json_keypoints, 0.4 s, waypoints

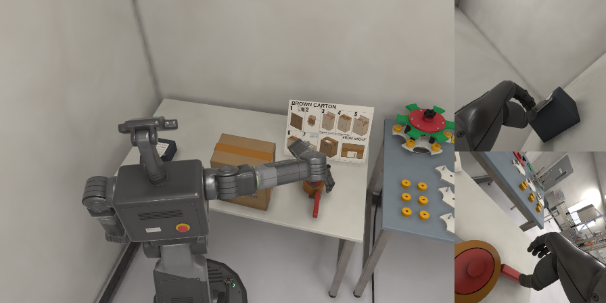R 252 -646 854, -32 -1 -95, -40 -90 14, 50, tips 15 14 125, 21 79 126, 4 79 125, -13 80 121, -28 82 109. L 568 166 827, 83 -3 -55, -54 20 -82, 0, tips 16 -42 123, 23 -55 125, 7 -53 125, -10 -41 57, -21 -41 52. Base. Camera -770 -258 2228, 69 2 -73, -5 -100 -7
{"right": {"points": [290.1, -644.6, 968.3, 266.2, -613.9, 849.4, 237.8, -677.6, 859.6], "thumb": [15.2, 13.7, 124.8], "index": [21.1, 79.4, 125.6], "middle": [4.0, 79.0, 125.4], "ring": [-12.7, 80.2, 121.5], "little": [-27.7, 82.1, 109.3]}, "left": {"points": [468.3, 170.0, 893.2, 563.0, 167.9, 818.8, 573.7, 163.9, 835.2], "thumb": [15.6, -42.1, 123.2], "index": [22.7, -54.8, 124.6], "middle": [6.7, -53.3, 124.9], "ring": [-10.0, -41.2, 56.8], "little": [-21.5, -41.1, 51.8]}, "base": [0.0, 0.0, 0.000]}

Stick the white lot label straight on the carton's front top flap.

{"right": {"points": [288.3, -644.4, 969.0, 264.4, -613.7, 850.2, 235.9, -677.3, 860.4], "thumb": [15.6, 14.0, 124.7], "index": [21.1, 79.5, 125.6], "middle": [4.0, 78.7, 125.3], "little": [-26.8, 82.1, 109.2]}, "left": {"points": [455.5, 172.8, 950.3, 550.0, 171.1, 875.6, 560.8, 167.1, 892.0], "thumb": [15.5, -46.2, 121.2], "index": [22.6, -51.5, 123.5], "middle": [5.6, -48.4, 122.6], "ring": [-10.2, -43.5, 55.6], "little": [-20.9, -40.3, 52.3]}, "base": [-0.5, 0.1, 0.000]}
